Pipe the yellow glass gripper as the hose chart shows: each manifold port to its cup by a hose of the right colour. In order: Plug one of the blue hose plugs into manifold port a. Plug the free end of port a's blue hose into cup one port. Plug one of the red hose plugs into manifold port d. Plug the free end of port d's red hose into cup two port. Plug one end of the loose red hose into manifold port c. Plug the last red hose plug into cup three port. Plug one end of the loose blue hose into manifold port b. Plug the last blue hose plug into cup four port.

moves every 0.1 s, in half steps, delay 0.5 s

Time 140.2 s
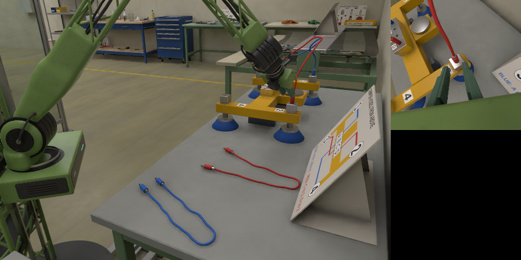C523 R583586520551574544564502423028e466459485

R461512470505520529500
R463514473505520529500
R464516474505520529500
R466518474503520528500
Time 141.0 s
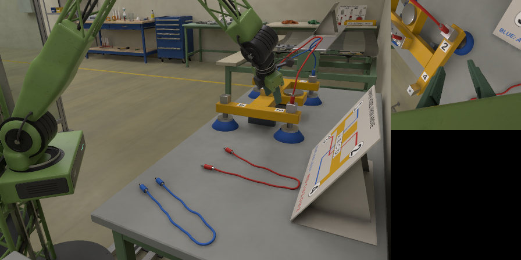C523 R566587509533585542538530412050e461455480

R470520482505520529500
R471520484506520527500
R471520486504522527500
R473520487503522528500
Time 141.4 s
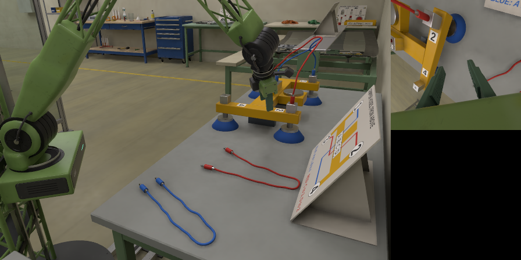C523 R558592503519589541512539409050e462456476

R475518487505520529500
R474518489505520529500
R472518489505520529500
R473518491505520529500
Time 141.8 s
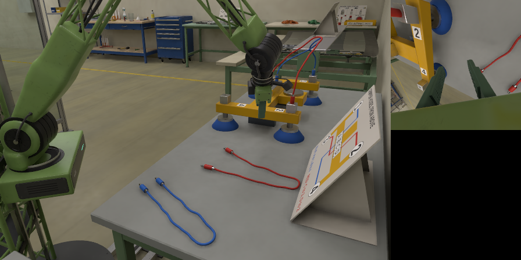C523 R552596499507590543488543411050e465458474

R475516492503520528500
R475514492503520528500
R476516490503520528500
R476518490503520528500
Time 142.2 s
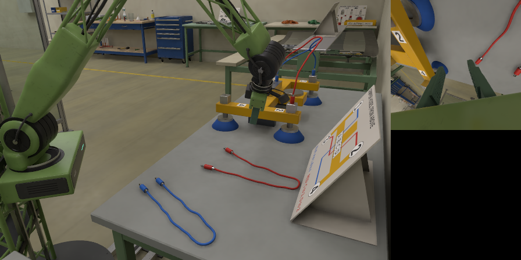C523 R546600496496589545467541415050e468461472

R477516493503518530500
R478520491503518530500
R478524491501518530500
R476528490501518530500
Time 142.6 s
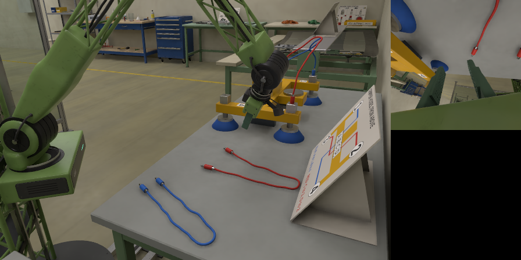C523 R540604494483585550443533425050e474465468

R478536491501516530500
R482544492500514525500
R485548495500510519500
R490540497501506511500
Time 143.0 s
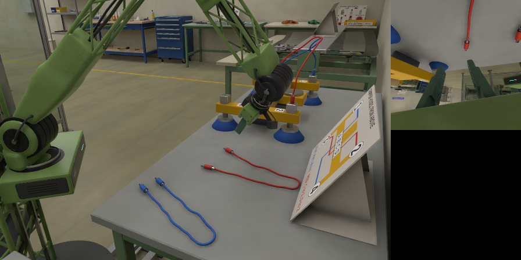C523 R535608492472579555427519435050e479471464

R497530497499502504500
R498514499
R500504500
hold
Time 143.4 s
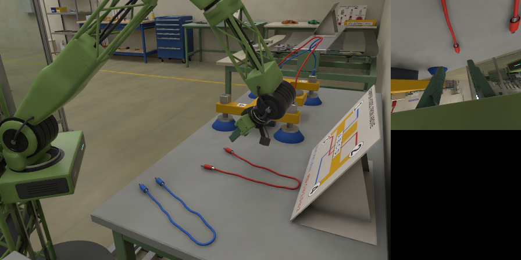C523 R530616490463572559417503444050e487479461

hold
R499502504502500501480
R495506509
R491512516502498501500
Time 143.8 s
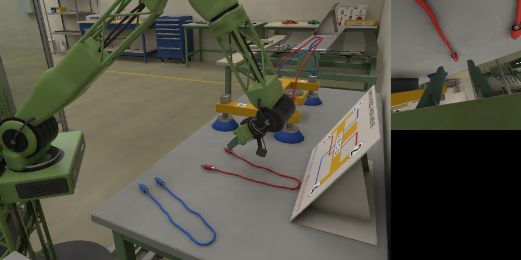C523 R529622490462571559416500446050e489482460

R486516523503498503500
R485524527
R484530529504498501500
R486528525
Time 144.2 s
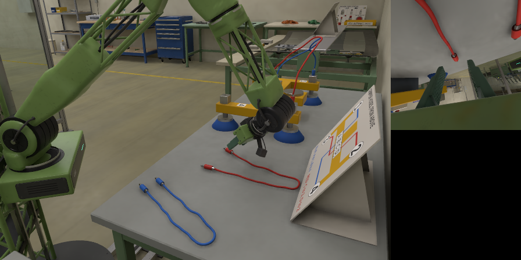C523 R529622490462570560416500446044e489482461

R488526517
R492518510499500502500
R496514505
hold
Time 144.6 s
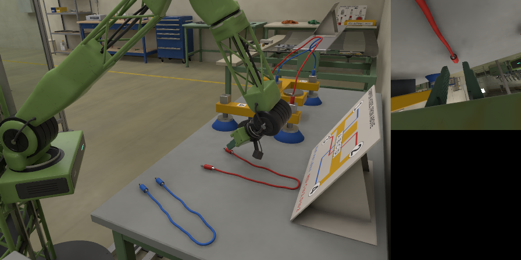C523 R526626495460569560417500445030e491484463

hold
R502500501500500500494
hold
R500500500
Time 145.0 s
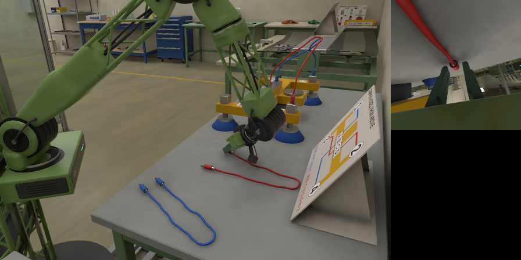C523 R524632499459568561417500444030e494488465

hold
R500500500501500498476
hold
hold
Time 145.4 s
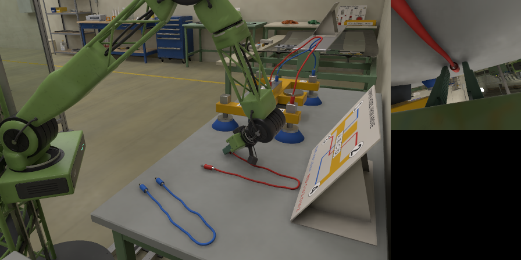C523 R524632499459568561417500444024e494488465

hold
hold
hold
R500490500
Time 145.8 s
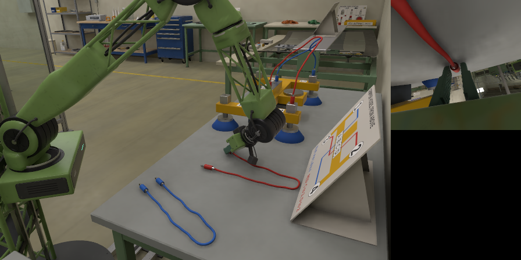C523 R524632499459568561417500444016e494488465

R499478502
R501458503497498497500
R504442506493494496500
R505424510487490494500
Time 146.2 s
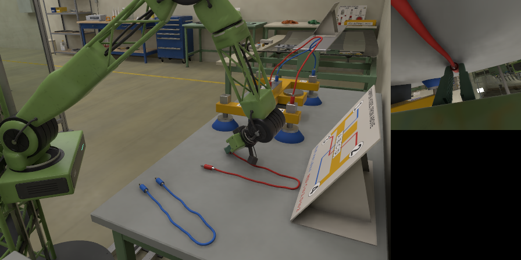C523 R524632499459568561417500444014e494488465

R508416513482486492500
R510414514477484488500
R512418514475484486500
R514422515474486483500
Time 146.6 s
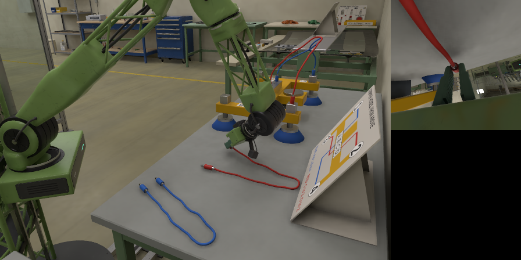C523 R524625499460569559418501443014e491484466

R516424516475486481500
R518426516477488482500
R518428516477490480500
R518434516479490481500
